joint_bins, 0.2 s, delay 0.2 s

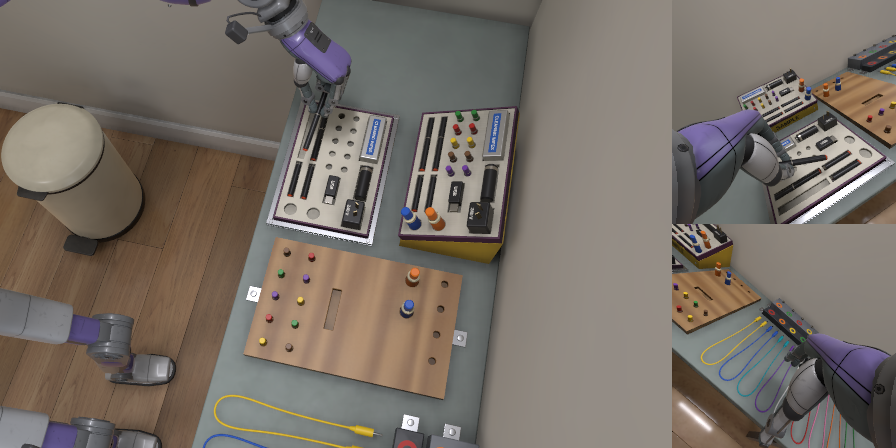R joints 24 33 -12 144 21 -103 33, 361 -192 130, -10 0 -99, 99 0 -10, 96, tips 15 -12 123, 21 106 124, 4 106 125, -13 107 122. L joints 46 69 -31 81 98 -47 -19, 497 409 87, -6 -24 -97, -97 24 0, 0, tips 15 -36 124, 16 -55 126, 7 -45 63, -10 -43 56. Torso joints 449. Base. Camera 572 -119 914, -4 37 -93, 100 7 -2

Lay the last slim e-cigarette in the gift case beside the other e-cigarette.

128 128 128 128 128 128 128 255 128 128 128 128 128 128 128 128 128 128 128 128 125 117 133 109 138 123 112 0 128 128 128 128 128 128 128 128 128 128 128 128 128 128 128 128
